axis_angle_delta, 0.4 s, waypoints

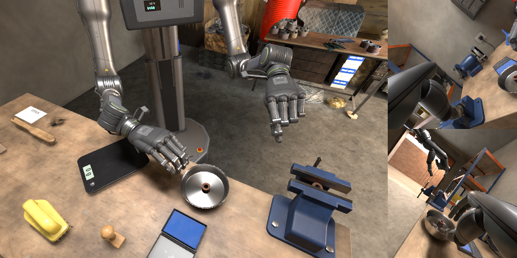R 738 -116 973, 47 41 -78, 59 51 63, 30, tips 18 32 148, 25 79 149, 5 80 149, -15 81 145, -33 83 130. L 810 146 1085, 60 -10 -79, -66 50 -57, 38, tips 18 -17 148, 18 -95 149, 7 -52 88, -11 -48 79, -25 -47 70. Camera 1081 -176 1463, -67 21 -71, 31 95 -1

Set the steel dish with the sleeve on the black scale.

right position: 1.6 1.4 -5.8; gripper: 3.0; thumb: 0.0 0.0 0.0; index: 0.0 0.0 0.0; middle: 0.0 0.0 0.0; ring: 0.0 0.0 0.0; little: 0.0 0.0 0.0
left position: 0.2 0.0 0.0; rotation: 0.59 -0.50 0.64 0.3; thumb: 0.0 0.0 0.0; index: 0.0 0.1 0.0; middle: 0.0 -0.1 -0.1; ring: 0.0 0.0 0.0; little: 0.0 0.0 0.0
